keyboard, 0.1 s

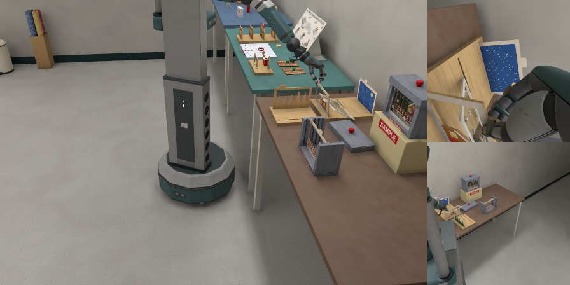R 562 822 1879, 11 79 -61, 99 -5 12, 0, tips 17 40 124, 21 53 124, 7 52 122. Base. Camera 974, 0 54 84, 100 0 0

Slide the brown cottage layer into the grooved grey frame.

> d1 r1
